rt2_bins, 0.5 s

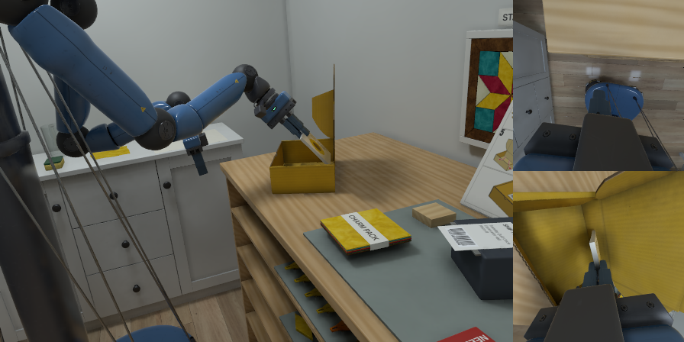R 639 56 130, 62 -25 -74, 69 -26 67, 8. L 346 226 13, 17 0 -99, 0 -100 0, 0. Base. Camera 340 -994 419, 14 93 -33, 98 -18 -10

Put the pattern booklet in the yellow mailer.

0 133 126 95 129 129 127 182 128 128 128 128 128 128 255 128 128 128
